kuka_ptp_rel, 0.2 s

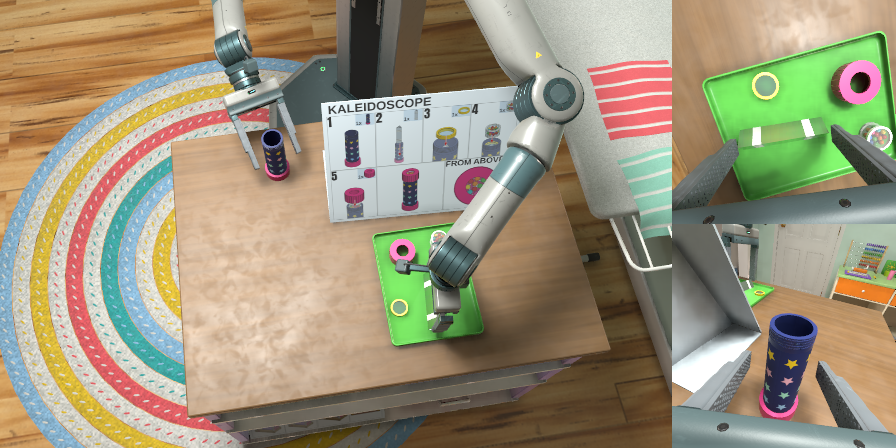R joints 12 8 -50 103 -146 41 -21, 480 199 78, 36 83 -42, 92 -40 0, 90. L joints 26 66 -36 71 -106 79 -51, 483 673 43, -6 -4 -100, -72 -70 6, 128. Torso joints 815. Base. Camera 929 808 1395, -29 -28 -92, -67 74 -1

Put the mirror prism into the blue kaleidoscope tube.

R: PTP_REL {A1 0.13, A2 -0.34, A3 -0.12, A4 -0.73, A5 0.03, A6 -0.37, A7 -0.22}
L: PTP_REL {A1 -1.67, A2 0.65, A3 0.08, A4 2.02, A5 -0.91, A6 -2.40, A7 1.75}
